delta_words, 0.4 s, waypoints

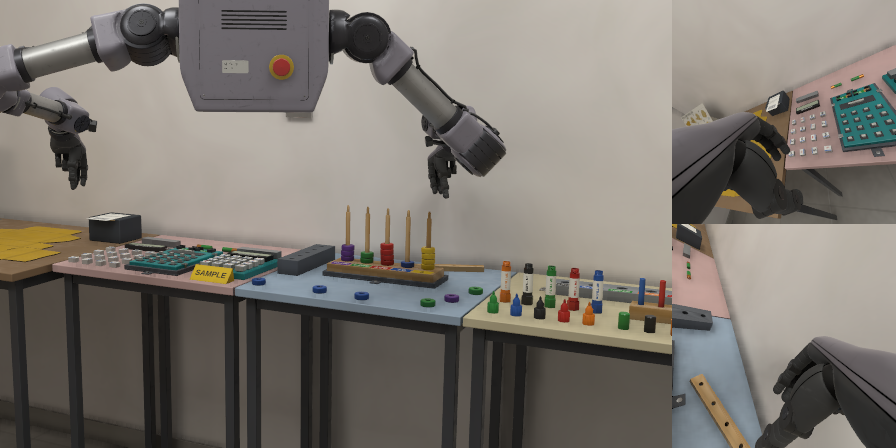R 274 307 2354, 2 100 8, -27 -7 96, 44, tips 15 -7 124, 21 53 125, 5 50 125, -11 40 66, -27 38 59. L -648 283 2232, 0 100 0, 6 0 -100, 48, tips 15 -15 124, 23 -78 125, 5 -78 125, -11 -40 66, -27 -38 59. Base. Camera 526, 0 17 99, 100 -1 0

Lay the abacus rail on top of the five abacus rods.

R right 0 tipaway 0 close 5t500505500i500498500m500500500r500501500l500500500 L right 0 tipaway 0 close 1t500500500m500500500r500500500l500500500 B500501500
